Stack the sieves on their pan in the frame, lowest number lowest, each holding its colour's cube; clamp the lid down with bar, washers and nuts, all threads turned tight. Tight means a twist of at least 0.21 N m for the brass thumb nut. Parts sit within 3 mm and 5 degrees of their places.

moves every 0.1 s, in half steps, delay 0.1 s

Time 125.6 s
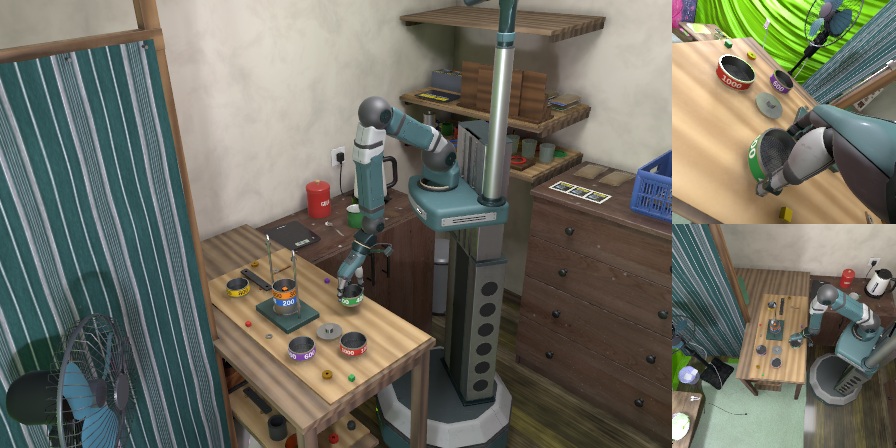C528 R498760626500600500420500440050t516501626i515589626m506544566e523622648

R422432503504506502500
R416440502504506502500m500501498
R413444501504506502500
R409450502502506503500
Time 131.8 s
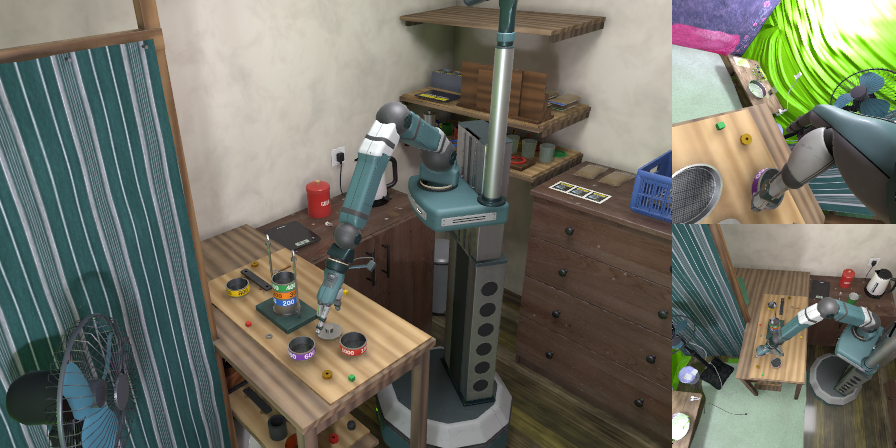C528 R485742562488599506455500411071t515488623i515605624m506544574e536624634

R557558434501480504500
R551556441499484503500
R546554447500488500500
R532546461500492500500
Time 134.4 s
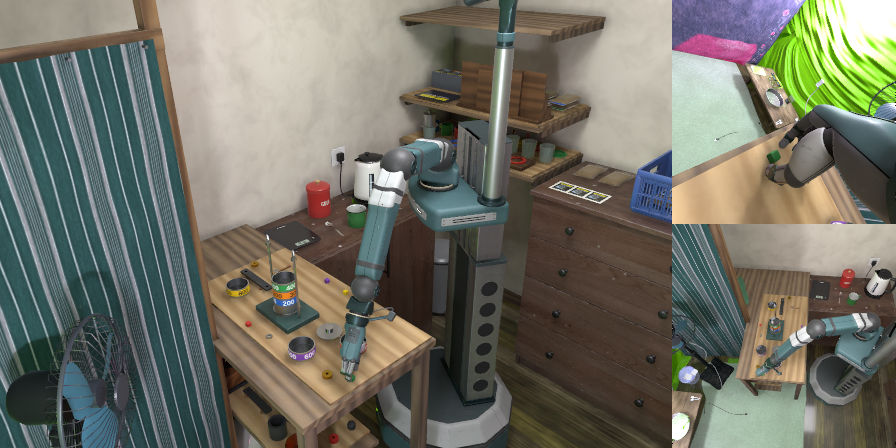C528 R498773543493600503460500408014t515525623i516565624m506543573e537651618

hold
Rt500496501
hold
Rt500507500i500496500
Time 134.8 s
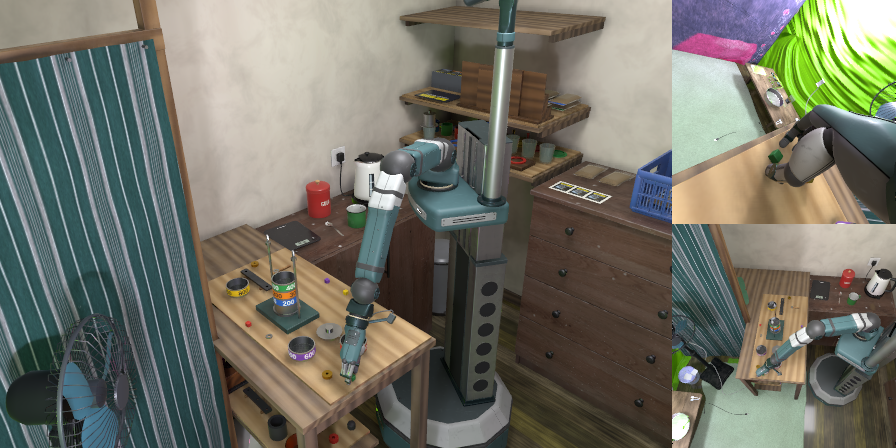C528 R498774544493600503460500408020t515523625i515571625m506544574e537652618

hold
Rt500507500
Rt500505500i500496500
Rt500504500i500496500
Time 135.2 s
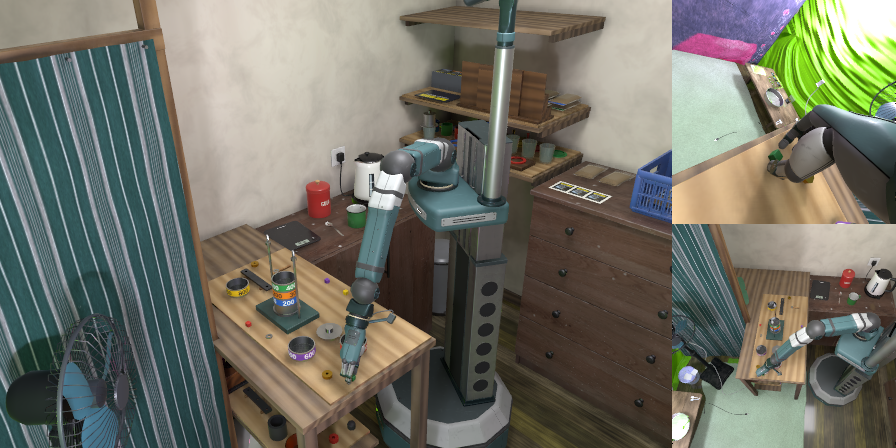C528 R498774543493600503460500408011t515529625i515567625m506543574e537652618

Rt500505500i500496500
Rt500505500i500495500
Rt500505500i500496500
Rt500501500
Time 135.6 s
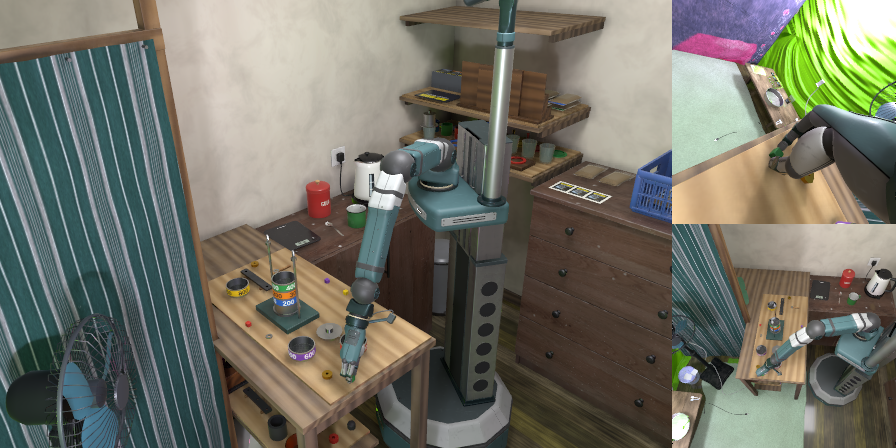C528 R498774543493600503460500408004t515534625i515563626m506543574e537652618

Rt500506498i501495498
Rt501511496i502489497m500500497
Rt502516494i503485495
Ri502486495m500500497
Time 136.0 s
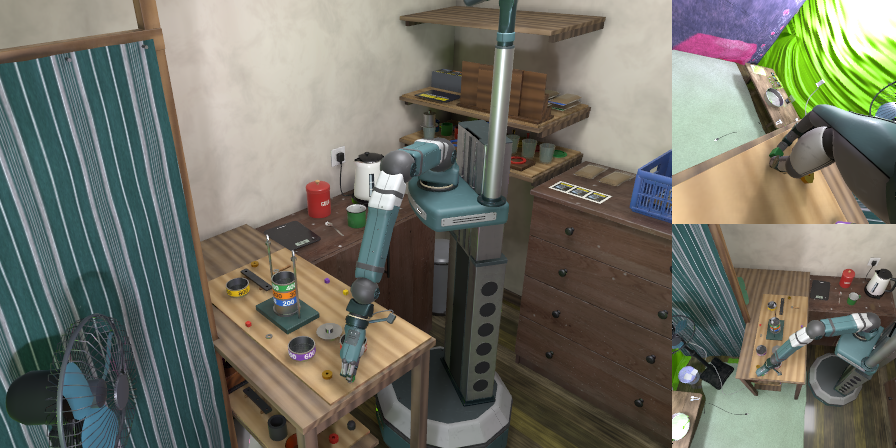C528 R498774543493600503460500408002t515535624i516561625m506544574e537652618

R500498500t502515495i502485495m500500497
R498492501m500500497
R498474504500502500500m500500497
R490454510
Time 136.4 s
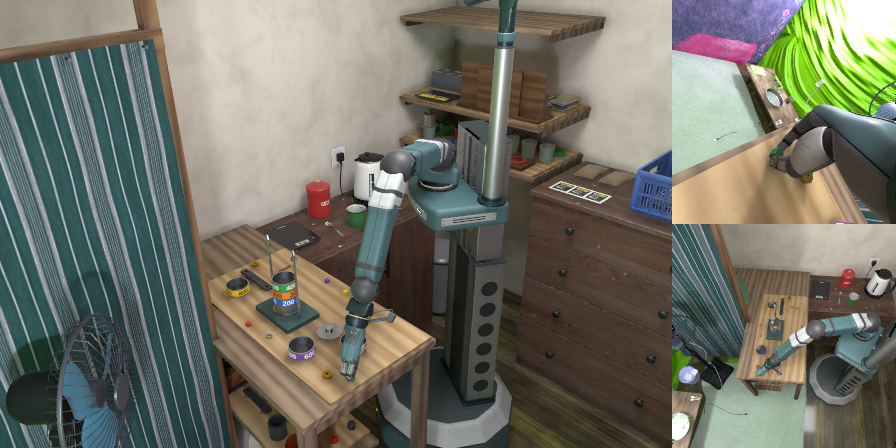C528 R498773544493600503460500408001t515536624i516561625m506544569e537652618

R469440526500508500500m500500497
R447436543500512500500
R435442557503512501500
R428448561504510502500m500500497
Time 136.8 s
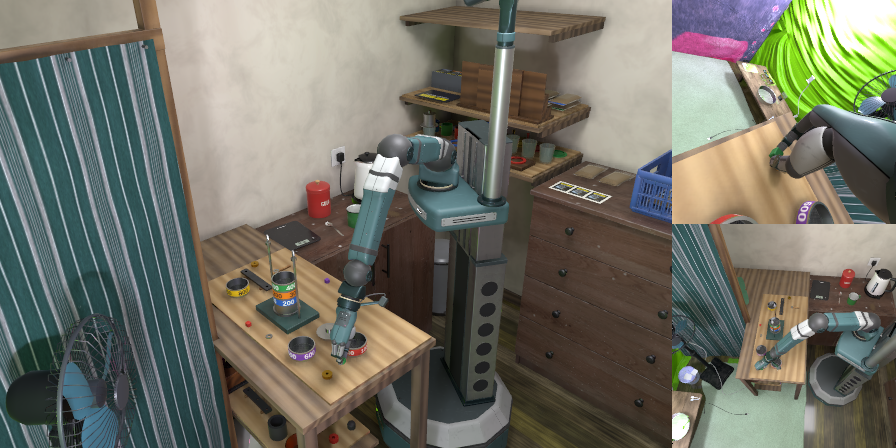C528 R491761550493600503455500411001t515536624i516561625m507544566e535642622

R425454564504510502500
R425456564504510502500
R423458568504512502500m500501499
R423458568504512502500
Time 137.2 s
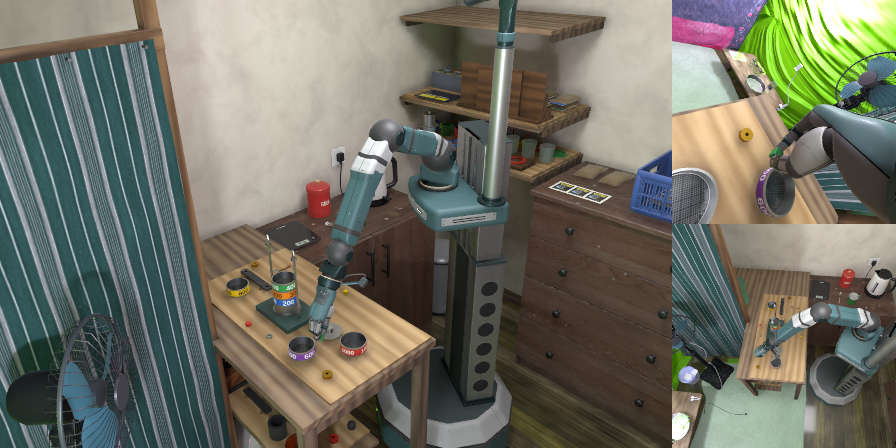C528 R476751563491599507448501415001t515536624i516561625m507544563e530633631

R424460569504510502500
R427460570505510504500
R428460571504510502500
R427462574504512502500
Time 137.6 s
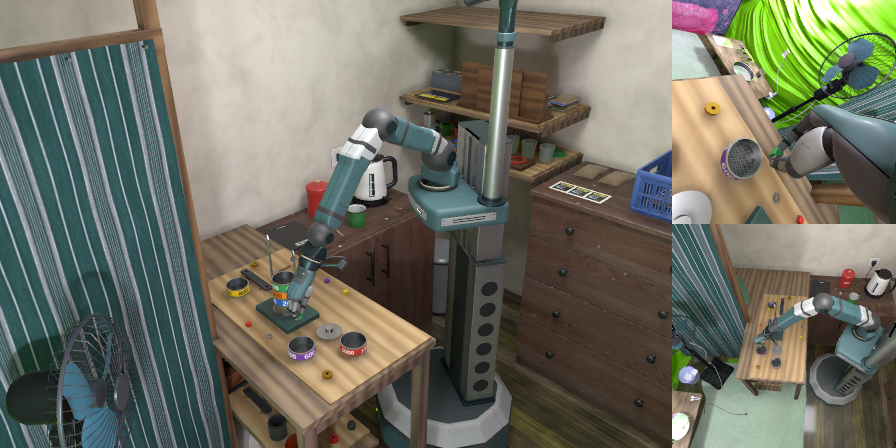C528 R461743577490599510441502419001t515536624i516561625m507545563e526628639

R428464576504512502500
R431464579504510502500
R438466583507510503500
R450470590507508503500
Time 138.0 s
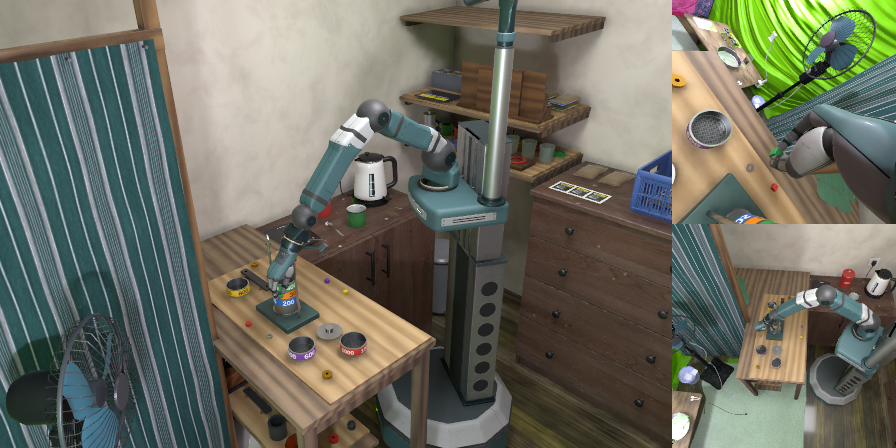C528 R447735593489598514435504424001t515536624i516561625m507545563e522623648

R470480598507508503500
R492492602507506503500
R516506591506504501500
R531516573503504501500
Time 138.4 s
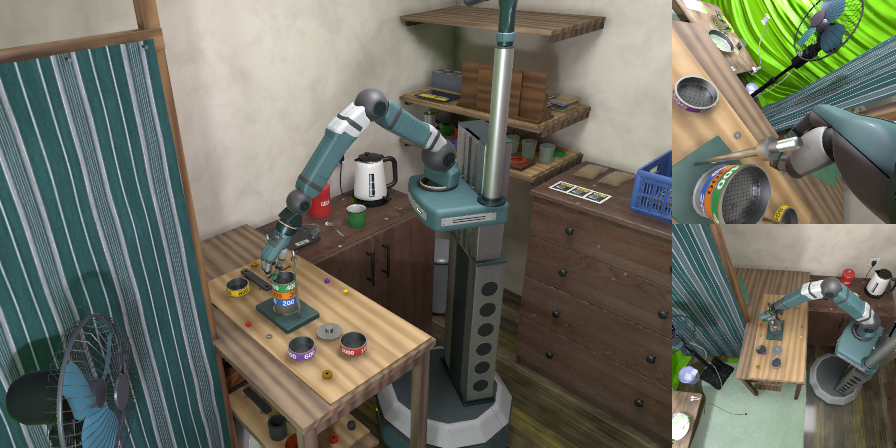C528 R442732611489598518431505427001t515536624i516561625m507545563e521618657

R528522548
R516522528502502499500
R506516513
hold
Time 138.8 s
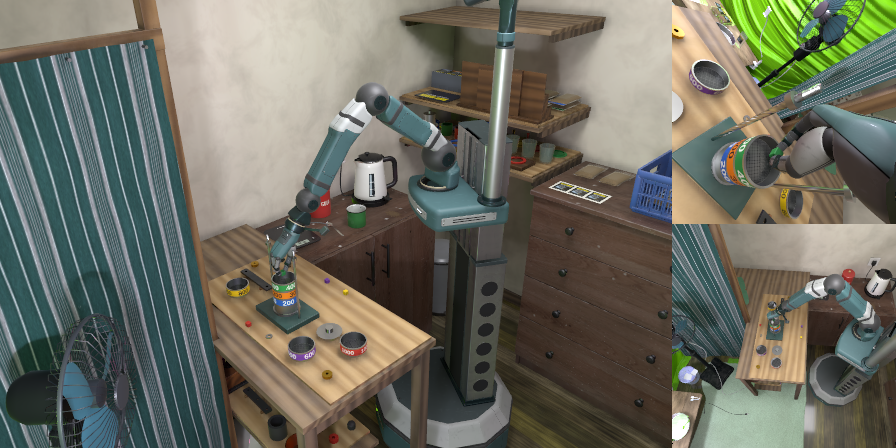C528 R448736622489597520430507429001t515536624i516561625m507545563e522615661

hold
hold
R501512502
R501526504
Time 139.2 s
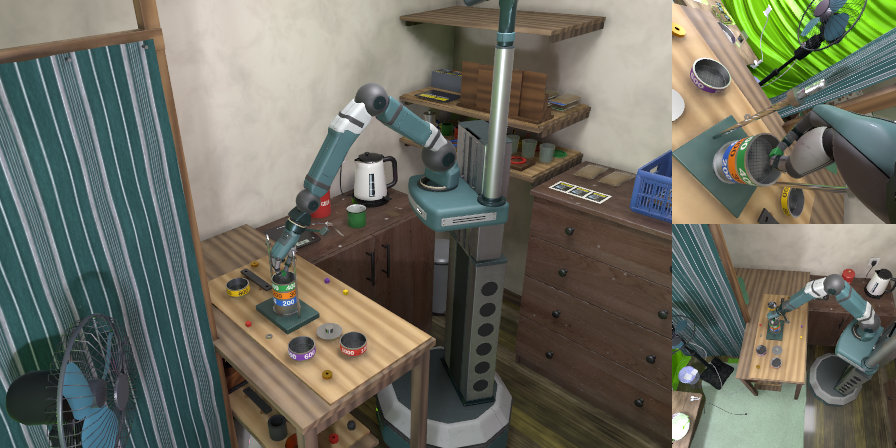C528 R448736622489597520430507429001t515536624i516561625m507545563e522615661

R501534504t503515495
R501536502
R500528500
R500518500
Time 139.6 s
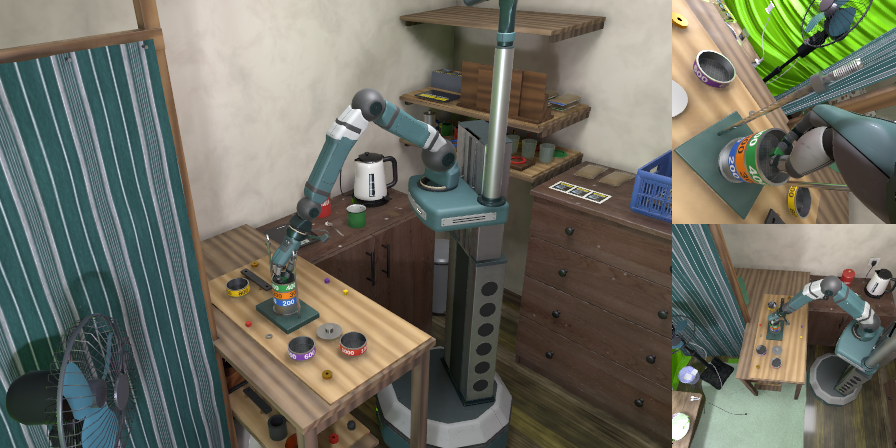C528 R448743623489597520430507429001t515536624i516561625m507545563e519619660

R500508500
hold
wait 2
Rt501508498i501493498
Rt499500500i500499500
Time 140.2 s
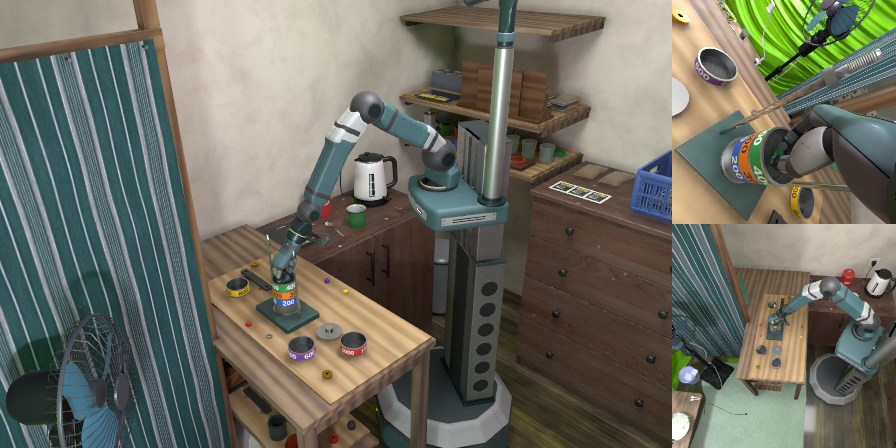C528 R448745623489597520430507429001t516536624i516561625m507545563e518620659

Rt500498500i500502500
Rt500496500i500504500
hold
hold
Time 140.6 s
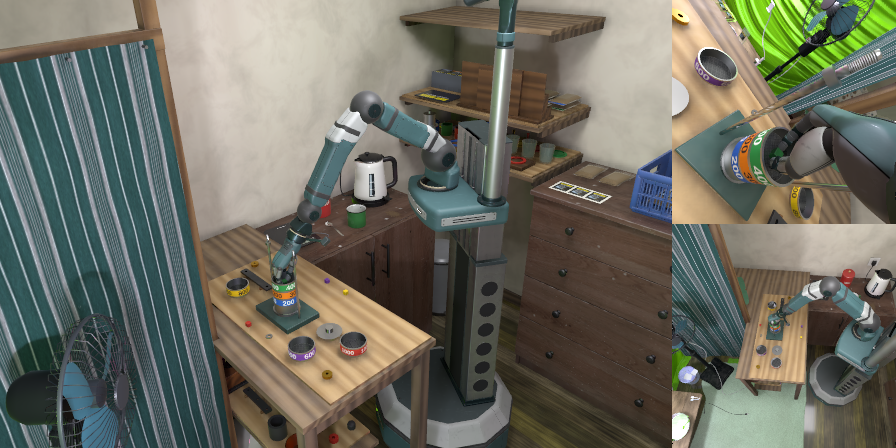C528 R448745623489597520430507429005t515534624i516563625m507545563e518620659

Rt500497500i499500500m500499505
Rm500500506
R501486502m500499504
R501464502m500500506
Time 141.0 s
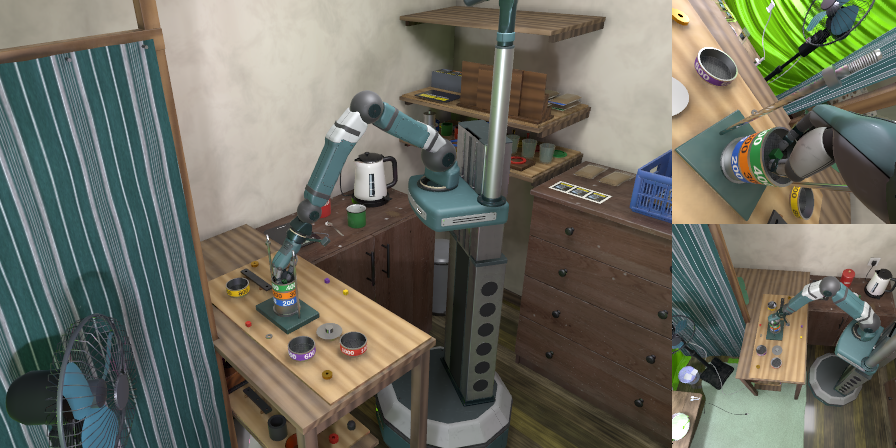C528 R448745623489597520430507429009t515531624i515565625m507544565e518620659

R486446500500502500500
R457440498500504500500m499500505
R426458495499508498500
R405490492496512498500
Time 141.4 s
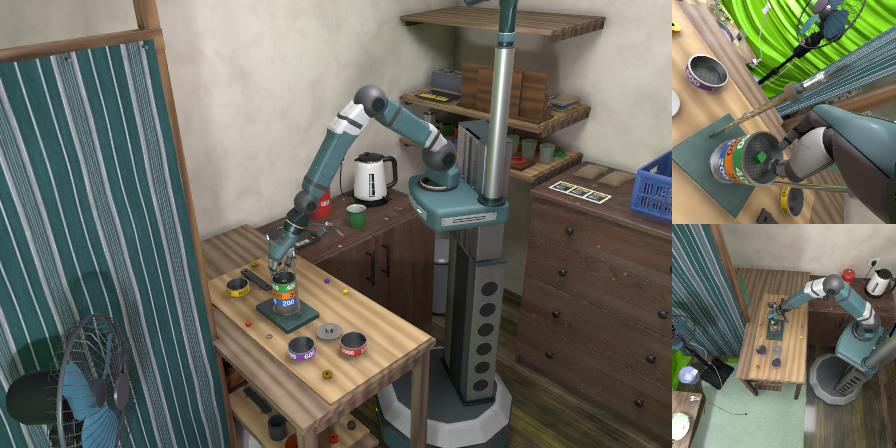C528 R444736623489597520429507430009t515530624i515565625m507544572e520616661

R397520488495514496500m500500501
R400540481495512496500
R418556469495510496500
R443574456496506498500
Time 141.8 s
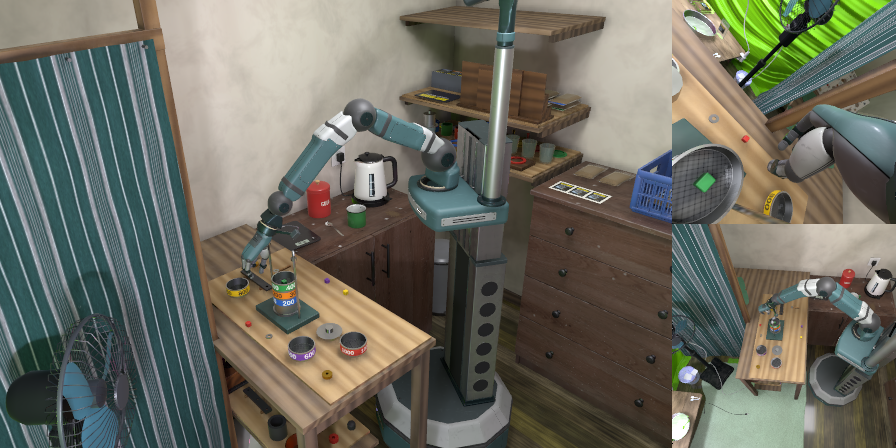C528 R424737620494598519423507437009t515530624i515565625m506543574e511629660

R471582447494502499500
R494584446496498501500
R507572457
R509556474498498501500
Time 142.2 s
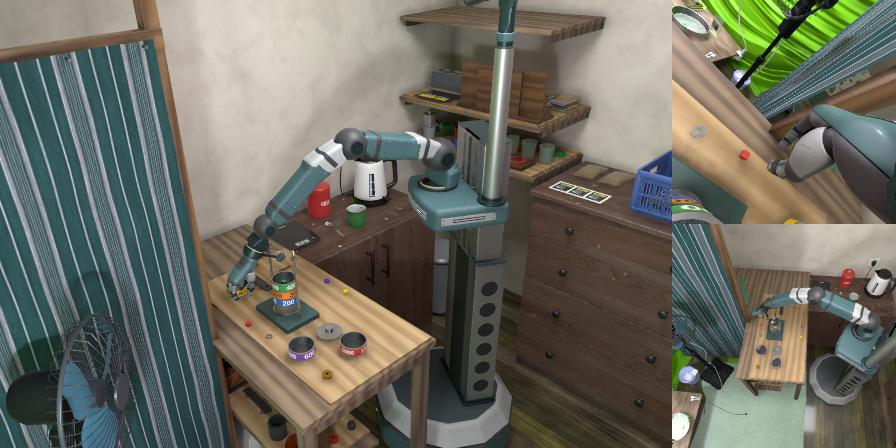C528 R417753610497599516422507438009t515530624i515565625m506543574e504649654

R505536489
R504516495
hold
R502500499
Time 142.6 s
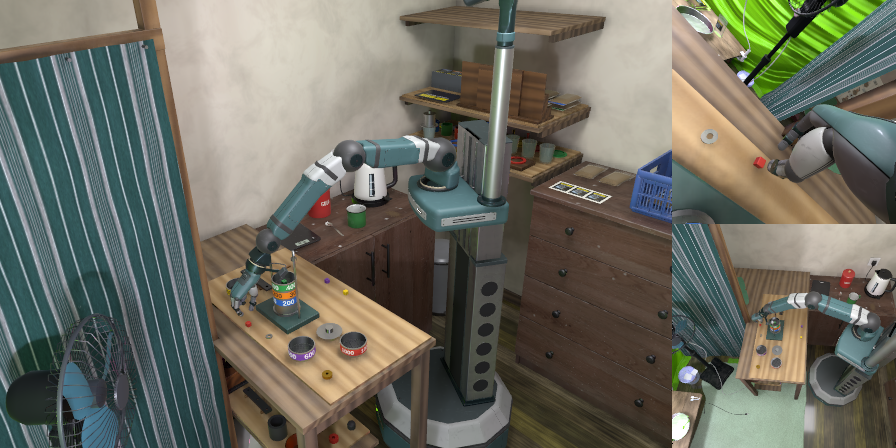C528 R418762607496599515422507437009t515530624i515565625m506543574e503655652

R500500500
R498510501t500493500i500506500
R498524504
R499542506
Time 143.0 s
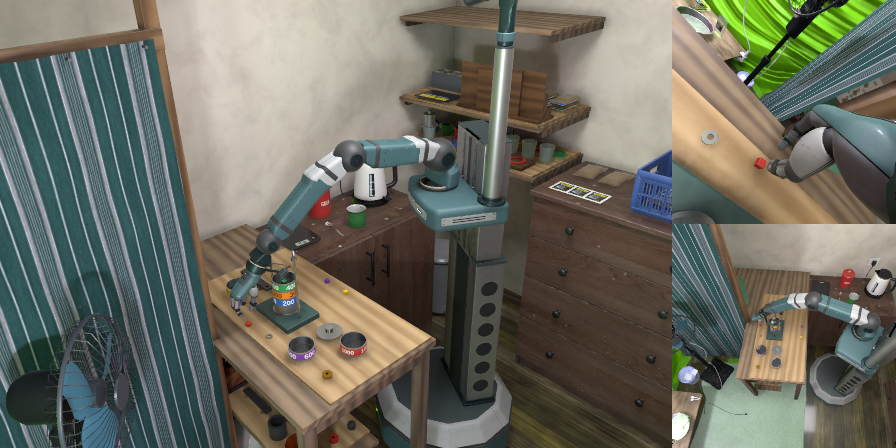C528 R418762607496599515422507437011t515528624i515566625m506543574e503656652

R500552507
R500548507i500501500
R499534506
R498516504
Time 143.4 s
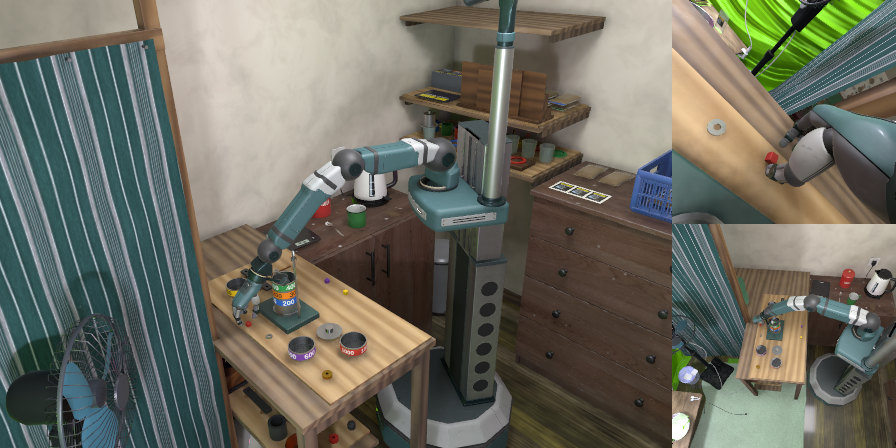C528 R418772608496599516422507438019t515523624i515571625m506544574e502663652

R499506503
hold
hold
R500500500t500505500i500495500
hold
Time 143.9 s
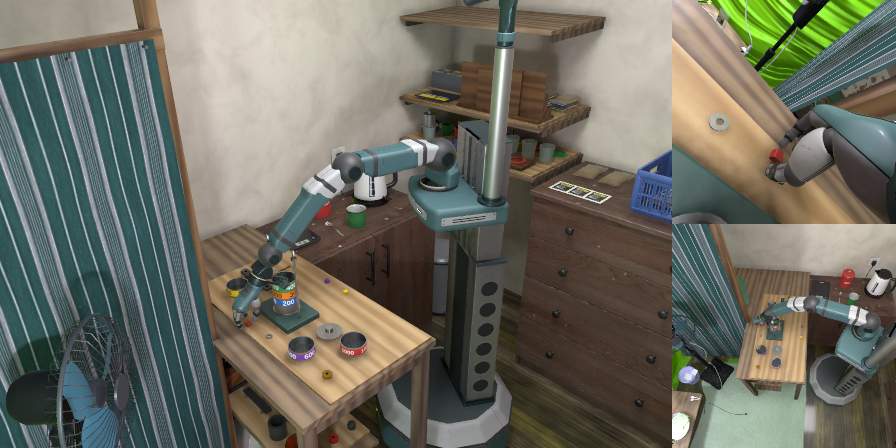C528 R417774608496599516422507438019t515523624i515571626m506544574e502665652

Rt500505500i500494500
Rt500505500i500494500
Rt500504500i500494500
Rt500504500i500494500
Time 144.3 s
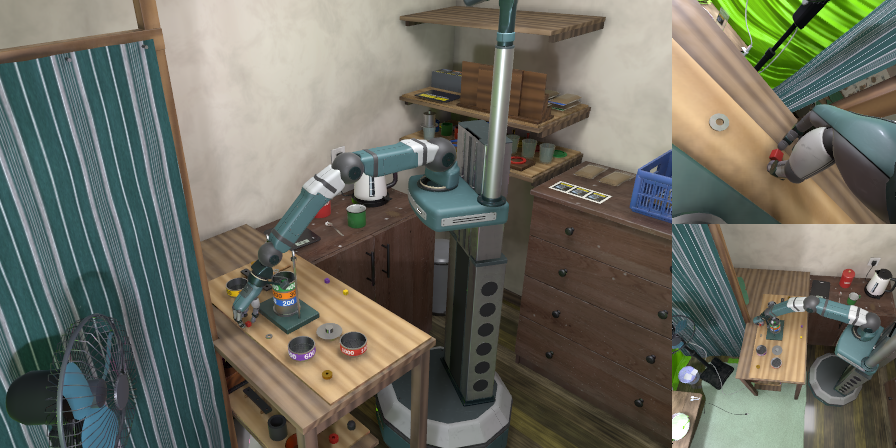C528 R417774608496599516422507438009t515529624i515564626m506543574e502665652

Rt500504500i501494500
Rt500504500i501494500
Rt500501499i500497499
Rt501507498i501493497m500500499
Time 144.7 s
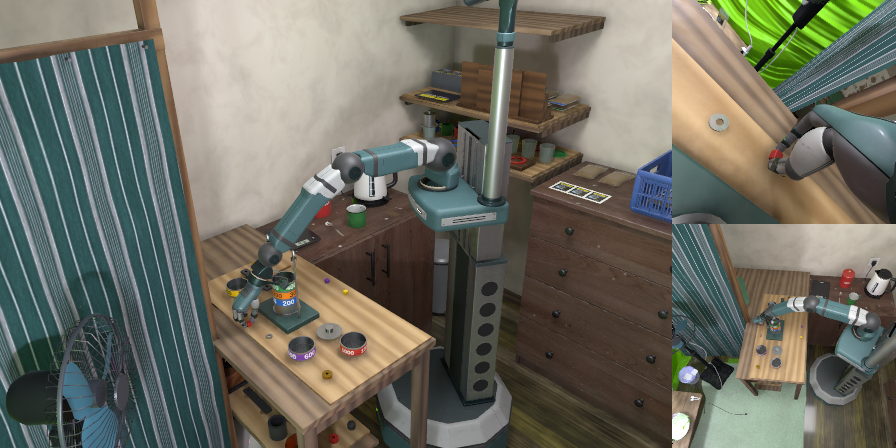C528 R417774608496599516422507438004t515532625i516559626m506543574e502665652

Rt501513496i502487495m500500497
Rt502517495i503485494
R500498500m500500497
R500496500m500500497
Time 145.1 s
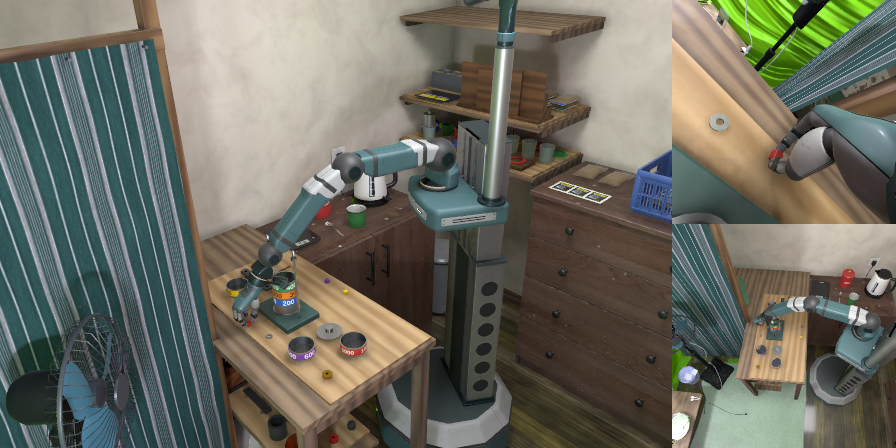C528 R417774608496599516422507438003t515533624i516558625m506544572e502665652

R500482500m500500497
R499460503m500500497
R496434508500502500500
R490410517499504498500m500500497
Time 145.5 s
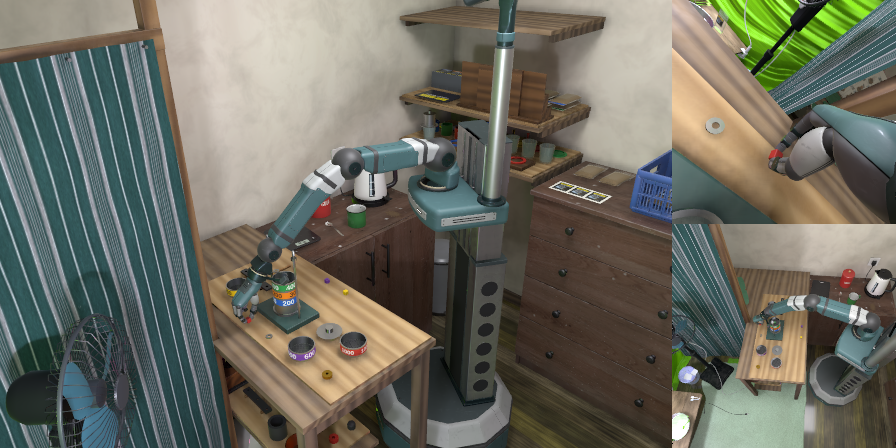C528 R417768608496599516422506438002t515533624i517558625m506544568e502662652

R485400532499506498500
R483402550499510498500
R488414567499512498500m500500497
R492428583499514498500
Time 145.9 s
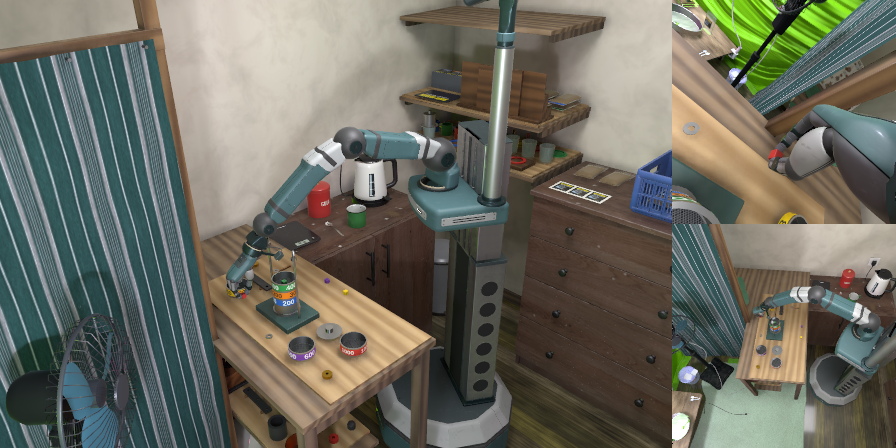C528 R415749616497599515418506442002t515533624i517558625m506544566e504646657

R503450593499516498500
R516474601499516498500m500501499
R529508599501514497500
R536544584501512497500
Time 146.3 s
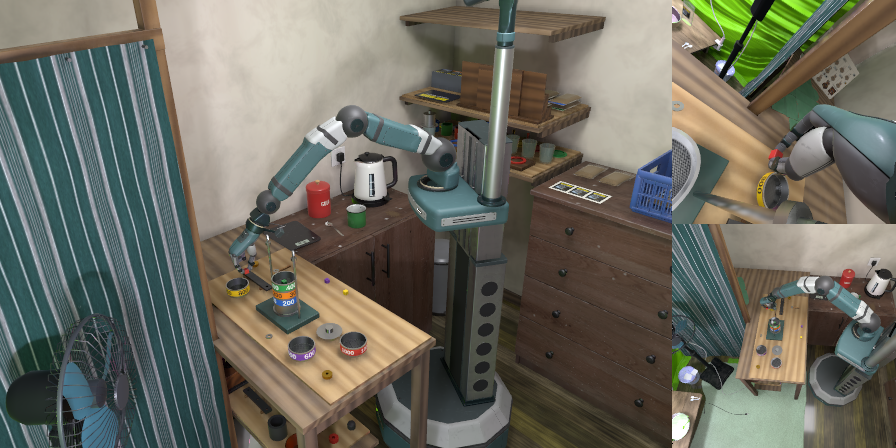C528 R417740635499599514413506452003t515533624i517558625m506544563e506632666

R536576563499510498500
R532596536
R527600515500502500500
R522592500
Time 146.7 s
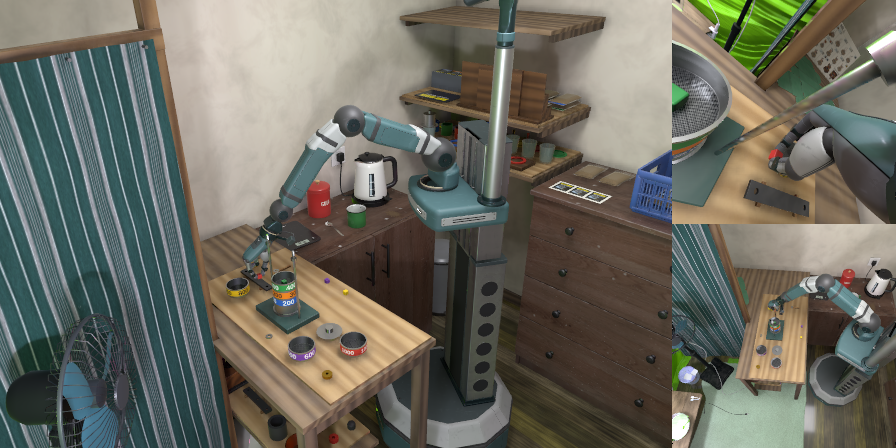C528 R424756646501599514410507457003t515533624i517558625m506545563e505634670

R515574494
R508552494500498500500
R503530498
R502512499
